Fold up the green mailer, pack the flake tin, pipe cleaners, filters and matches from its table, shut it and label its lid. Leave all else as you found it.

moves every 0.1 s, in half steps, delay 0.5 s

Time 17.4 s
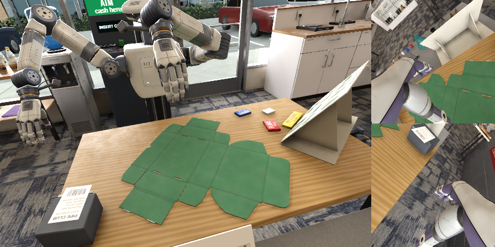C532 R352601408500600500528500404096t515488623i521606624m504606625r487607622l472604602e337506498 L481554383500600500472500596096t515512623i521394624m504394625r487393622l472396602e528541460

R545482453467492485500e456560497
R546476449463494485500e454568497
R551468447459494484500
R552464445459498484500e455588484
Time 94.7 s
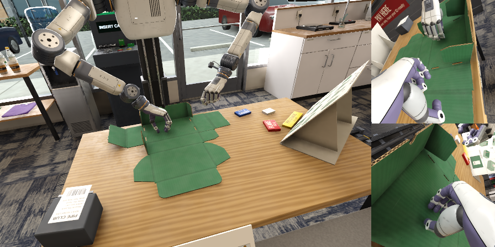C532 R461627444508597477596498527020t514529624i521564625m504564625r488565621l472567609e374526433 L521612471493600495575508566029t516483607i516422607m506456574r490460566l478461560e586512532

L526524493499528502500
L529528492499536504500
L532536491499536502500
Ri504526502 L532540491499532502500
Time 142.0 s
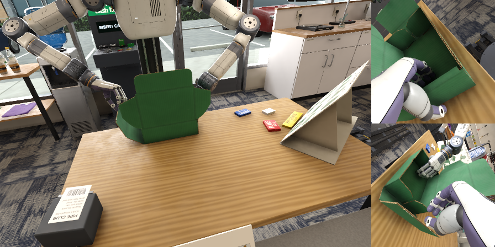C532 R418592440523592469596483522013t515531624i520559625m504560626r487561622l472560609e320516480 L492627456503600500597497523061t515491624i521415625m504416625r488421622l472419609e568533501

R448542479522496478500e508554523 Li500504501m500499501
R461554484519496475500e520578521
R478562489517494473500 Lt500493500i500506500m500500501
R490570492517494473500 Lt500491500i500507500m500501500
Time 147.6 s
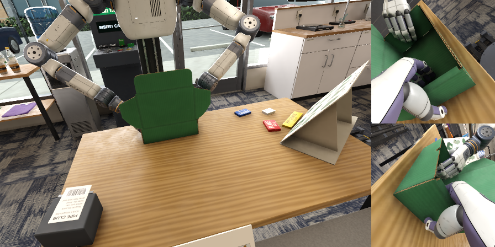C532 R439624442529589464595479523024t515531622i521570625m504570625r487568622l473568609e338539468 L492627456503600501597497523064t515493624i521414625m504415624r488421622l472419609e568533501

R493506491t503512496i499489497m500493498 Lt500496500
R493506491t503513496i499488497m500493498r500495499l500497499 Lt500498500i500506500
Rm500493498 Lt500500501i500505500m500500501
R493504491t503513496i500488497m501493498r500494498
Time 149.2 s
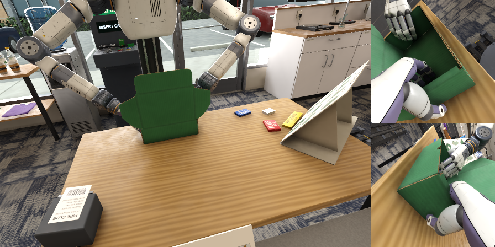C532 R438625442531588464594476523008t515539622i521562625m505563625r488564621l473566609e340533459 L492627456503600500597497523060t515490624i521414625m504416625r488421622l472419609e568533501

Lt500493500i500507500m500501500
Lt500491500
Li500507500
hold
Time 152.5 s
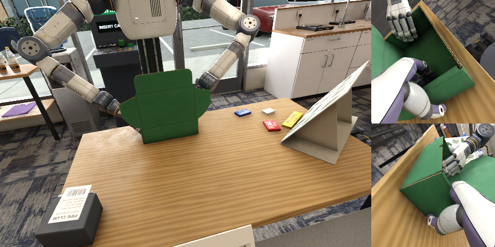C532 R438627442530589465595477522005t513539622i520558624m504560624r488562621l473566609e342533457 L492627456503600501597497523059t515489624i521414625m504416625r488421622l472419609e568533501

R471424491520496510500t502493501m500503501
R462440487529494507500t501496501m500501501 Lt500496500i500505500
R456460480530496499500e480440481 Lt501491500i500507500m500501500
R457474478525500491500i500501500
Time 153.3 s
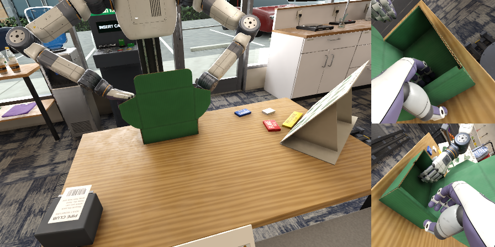C532 R431602441525595480595479521027t515526624i521568625m504568625r488569621l473571609e329525467 L492627456503600501597497523064t515493624i521414625m504416625r488421622l472419609e568533501

R452486442521512474500 Lt500499500i500506500m500500501
R479492423513518484500 Lt499500500i500505500
R508498409505522493500 Lt500500501m500499501
R542502411502524501500 Lt500500501
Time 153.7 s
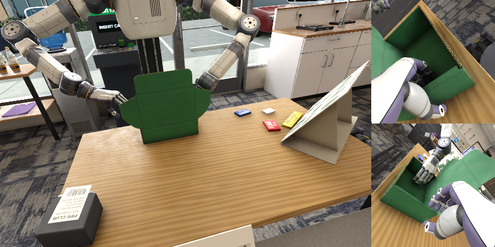C532 R420597435536593494592465514028t514525624i521569625m504568625r488569621l473571609e325519470 L492627456503600501597497523060t516490624i521414625m504416625r488421622l472419609e568533501

R562502432499520502500 Li500504501
R562502469500512500500 Li500505501
R546504503499506502500 Lt500492500i500507500m500500501
R527504524500502504500 Lt500491500m500501500
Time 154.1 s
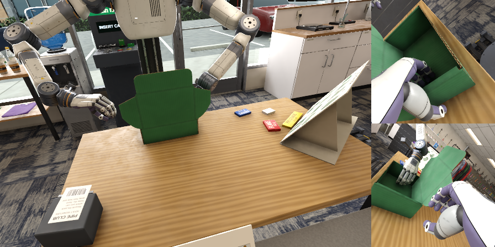C532 R413594422550587500587450500028t515525624i521569625m504568625r488569621l473571609e325521472 L492627456503600501597497523062t515492624i521414625m504416625r488421622l472419609e568533501

R511504532501504509500
R500504539503514514500
R494500541502522516500
R496498533504522512500 Lt500497501m500500501
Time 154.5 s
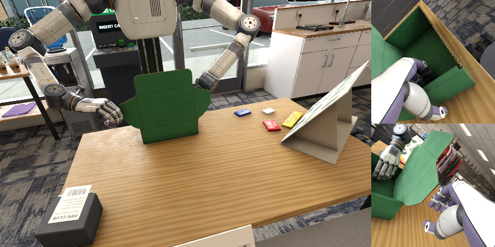C532 R424594411550587495586450489028t514525624i521569625m504568625r488569621l473571609e331528467 L492627456503600501597497523064t515494624i521414625m504416625r488421622l472419609e568533501

R499500523503516510500i501500500 Lt500499501i500506501
R502502518501514507500
R506500517501512507500 Lt500499500i500505501m500500501
R502500516504510506500 Lt500495500i500507500
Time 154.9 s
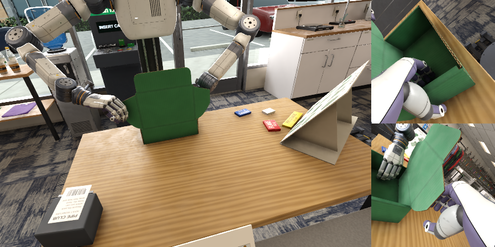C532 R426594419542590492589457483028t515525624i521569625m504568625r488569621l473571609e329524467 L492627456503600501597497523060t515490624i521414625m504416624r488421622l472419609e568533501

R499500508503506503500 Lt500493500i500508500m500501500
hold
hold
Ri500499500 Lt500497500i500506500
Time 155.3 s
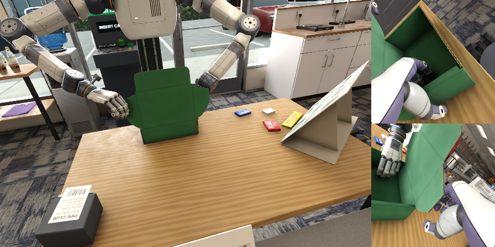C532 R426594424535593489588464471028t515525624i521568625m504568625r488569621l473571609e325516467 L492627456503600501597497523063t515492625i521414625m504416625r488421622l472419609e568533501

R504502501500500500500 Lt500499500i500505500m500500501
R508502507501504503500i500498500 Lt499500500
R508500512504508506500 Lm500499500
R508500512503512508500 Lt500500501m500499501
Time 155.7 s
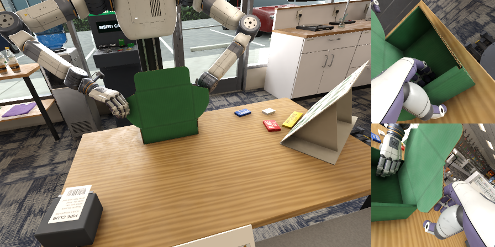C532 R426594426532594488588466467029t515525624i521569625m504568625r488569621l473571609e326511463 L492627456503600501597497523061t515490624i521414625m504416625r488421622l472419609e568533501

R510502519505514509500 Li500504501
R514502525505518509500
R523500529505526509500e523508475 Lt500494500i500506500
R532500532505534509500i501502500e527526474 Lt500490500i500507500m500501500
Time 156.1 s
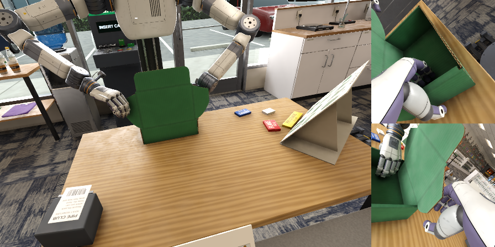C532 R426593427531594487587467464028t515525624i521568625m504568625r488569621l473571609e327509461 L492627456503600500597497523062t515492624i521414625m504416625r488421622l472419609e568533501

R541500533504536506500i501503501e539540468
R547500527501538503500e552550461
R552500521498538499500i501503501e563562461
R553500517494536498500e571568464
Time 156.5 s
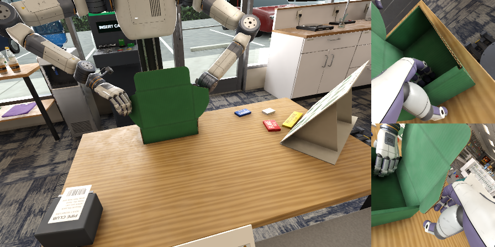C532 R428593431524596487583473452027t515525624i521566625m504568625r488569621l473571609e331503454 L492627456503600500597497523065t515495624i521414625m504416625r488421622l472419609e568533501

R548502510493528497500i501502500e565562472 Lt500497500
R540502503493522495500 Lt500499500i500506500m500500501
R533504498493520495500i501501499
R536504495491520496500 Lt500500501i500505501m500499501
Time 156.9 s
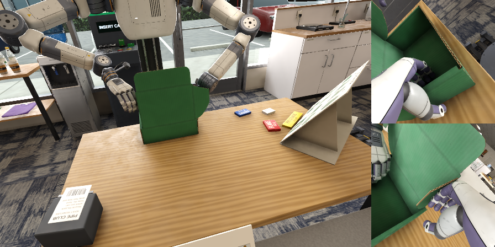C532 R435593438517597483567476430028t515525624i521568626m504568625r488569621l473571609e338510448 L492627456503600501597497523060t515490624i521414625m504416625r488421622l472419609e568533501

R544506487489526496500 Lt500500501
R552506478487530495500e578560493
R549506470487530495500i500501500e578552494 Li500505500
R539506466489526496500e563540499 Lt500492500i500507500m500501500
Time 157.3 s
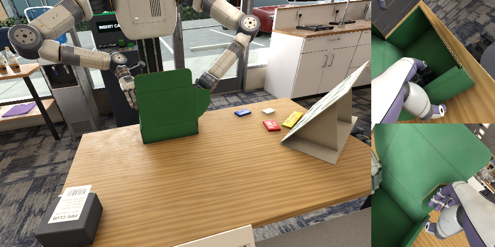C532 R444593440516596475551470419029t515525624i521569626m504568625r488569621l473571609e350522442 L492627456503600500597497523060t515490624i521414625m504416625r488421622l472419609e568533501

R528508468492520499500i499500500e547528501
R519506473496516500500m500502500e534518501
R509504482m501503500
R503504497i500499500
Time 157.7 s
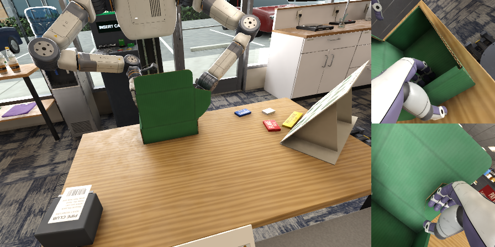C532 R452593437514592464533461414028t515525624i522569625m504568625r488569621l473571609e363533441 L492627456503600500597497523064t515493624i521414625m504416625r488421622l472419609e568533501

R491502529504500500500m501504501
R481500564508500501500m500504501e494516515 Lt500498500i500506500m500500501
R472500581510500502500m500503501e496522520 Lt500499500
R473498578509500504500m500501500e496524520 Lt500501500i500505500
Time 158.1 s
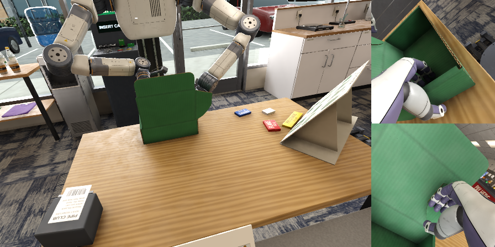C532 R457594432509590458520457412028t515525624i521569625m504566625r488569621l473571609e373540441 L492627456503600500597497523060t515490624i521414625m504416625r488421622l472419609e568533501

R483500547m500499500e499516514 Lm500499500
Re500504504
Lt500499501i500504501
Rm500499500
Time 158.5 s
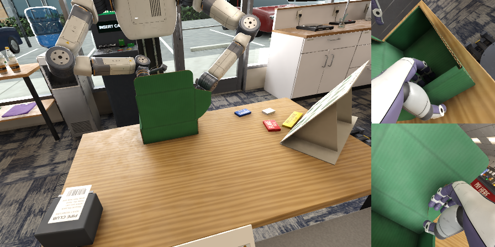C532 R455593441509591461520460411029t515525624i521568625m504570625r488569621l473571609e373542443 L492627456503600500597497523060t515490624i521414625m504416625r488421622l472419609e568533501

Lt500499501m500499501
Lt500495500i500506500
R501502496 Lt501491500i500508500m500501500
hold
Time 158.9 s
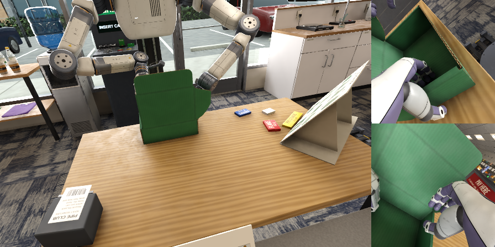C532 R451593450508593463520463410029t515525624i521568625m504570625r488569621l473571609e373545446 L492627456503600501597497523063t515493624i521414625m504416624r488421622l472419609e568533501

R501502498
hold
hold
R500502496501498498500 L505524504t500497500i500507500
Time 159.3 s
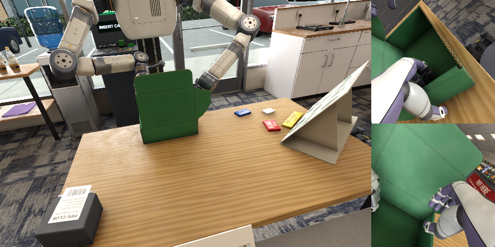C532 R452593450508593463521463410028t515525624i521568625m504569625r488569621l473571609e373545446 L492627456503600501597497523063t515493624i521414625m504416625r488421622l472419609e568533501

R502506494504492501500 L506502502501500492500t500498500i500506500r500499500
R502512494509486506500 L506472500501500496500t500499500i500507500m500506500r500505500l500506500
R501516496512478507500 L505436493497502507500i500512500m500511500
R501518498514474508500 L510412491494502519500t500501500i500512500m500511500r500505500l500506500
R503518499514472508500e477460478 L516412498493502527500t500499500i500507500m500507500l500501500
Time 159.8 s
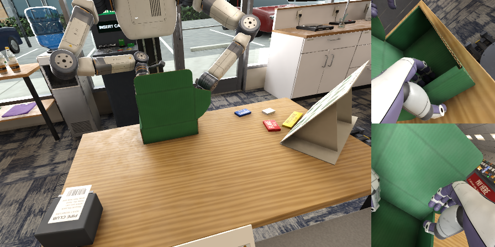C532 R452593450508593463521463410028t515525624i521568625m504569625r488569621l473571609e373545446 L492627456503600501597497523060t515489624i521414625m504416625r488421622l472419609e568533501

R503520497514472508500e480462479 L522424504493500534500t500490500i500499500m500499500r500502500l500502500
R504522495514470508500e480462481 L532444506491500538500t500495500i500501500m500503500r500504500l500504500
R504522495516472509500e483462483 L540466507491500538500t500495500i501500500m500500501
R502522494516472509500e487462484 L553480508491500538500t500495499i500506499m500504500
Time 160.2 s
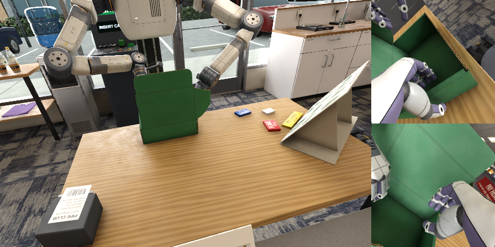C532 R452596449508595471533470411028t515525624i521568625m504569625r488569621l473571609e370542444 L493618456499600500597501522049t515488624i521425625m504423625r488425622l472424609e571530503

R503522497514472508500e490464481 L564484508492498536500t500495500i500502500m500503500
R503522497514470508500 L584480501493490527500m500503500
R503526497514472508500 L598476492495482517500t500497501
R501548496511482504500 L604474483496476509500t500497500i500501500
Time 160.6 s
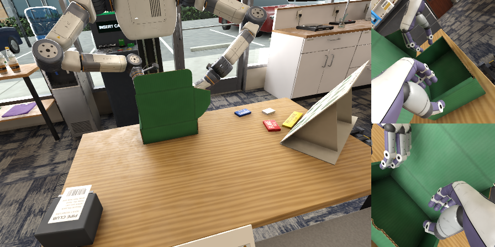C532 R453600449507598482553481417028t515525624i521568625m504569625r488569621l473571609e366535440 L498603456475597494594525521039t515482624i521429625m504428625r488429622l472427609e578526515

R503574499506492502500 L595476473498474506500t500491498i500505499m500503499
R502590501e520542514 L572484445499474502500t500496499i500501500m500501500e497508507
R500590500e521544517 L543494420500476500500t499501500i500499500m500499500e484530481
R498576499e517538517 L519500419500480500500i500497501m500499501
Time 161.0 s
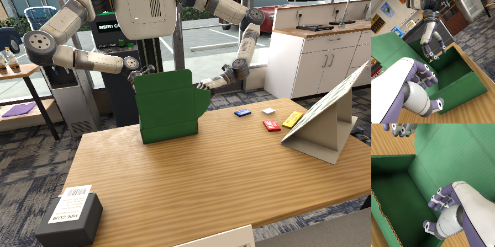C532 R454605449504600494570493429028t515525624i521568625m504569625r488569621l473571609e364527436 L512598457455589488585547523031t516478624i521431625m504431625r488430622l472429609e580528529

R498556499e511530515 L509502439500486500500m500499500
R500530500 L503502467500492500500
Rt502501501
hold
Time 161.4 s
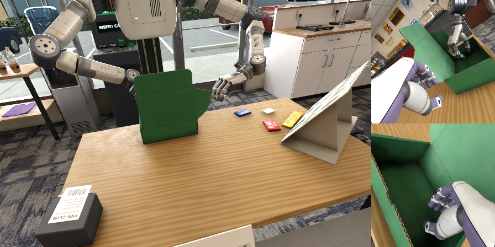C532 R454620449502600498574497433028t515525624i521568625m504569625r488569621l473571609e367530437 L529594448455587478578550537023t516471623i521434625m504433625r488430622l472429609e582525535

Rt503498501
Rt503505500i500497500m500498500
Rt504511498i499494499m500496499
Rt504515497i499493498
